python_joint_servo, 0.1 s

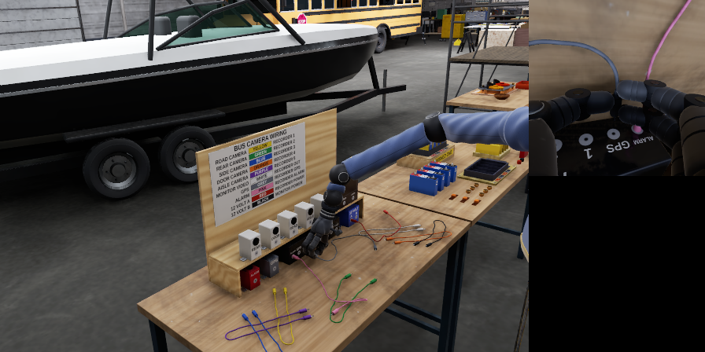R joints 69 61 -93 86 -47 -3 48, 824 -482 38, 29 23 -93, 40 86 33, 3, tips 0 -15 159, 15 9 159, -15 13 161. Torso joints 908. Base. Camera 553 1134 1012, 26 -90 -35, -97 -26 -5
arm.servo_j([1.201, 1.067, -1.621, 1.505, -0.816, -0.053, 0.836])
arm.gripper.move(0.003)
arm.move_thumb(0.000, -0.015, 0.159)
arm.move_index(0.015, 0.009, 0.159)
arm.move_middle(-0.015, 0.013, 0.161)
torso.move(0.908)
base.move(0.000, 0.000, 0.000)

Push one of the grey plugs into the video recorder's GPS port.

arm.servo_j([1.198, 1.051, -1.626, 1.478, -0.791, -0.060, 0.859])
arm.gripper.move(0.000)
arm.move_thumb(0.000, -0.001, 0.150)
arm.move_index(0.015, 0.000, 0.154)
arm.move_middle(-0.015, 0.000, 0.154)
